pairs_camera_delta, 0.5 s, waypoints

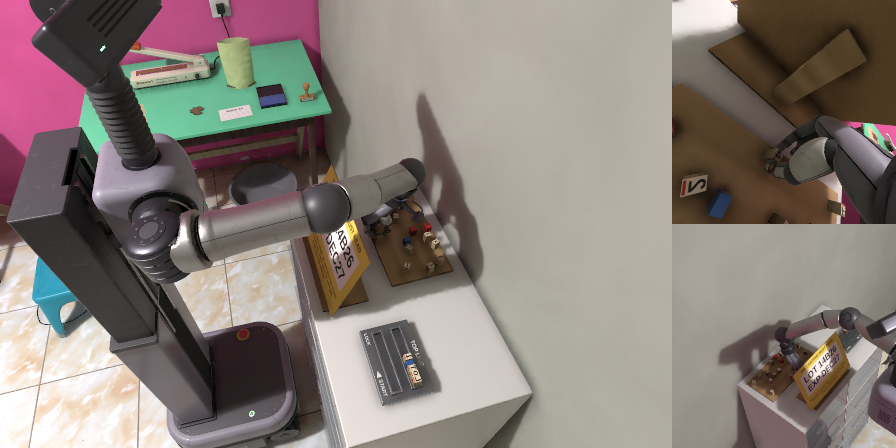R 109 25 1108, 21 62 76, -97 19 12, 8, tips 13 24 104, 13 53 105, 5 37 62, -8 34 55. Base. Camera 899, -2 -65 -76

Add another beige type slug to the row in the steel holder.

position x=+0 y=-2 z=-1 grip=-8 thumb thumb_x=+1 thumb_y=+11 thumb_z=-3 index index_x=+2 index_y=-11 index_z=-3 middle middle_x=+0 middle_y=+0 middle_z=-2 ring ring_x=+0 ring_y=+0 ring_z=-3 | base forward=+0 left=+0 turn_left=+0.0
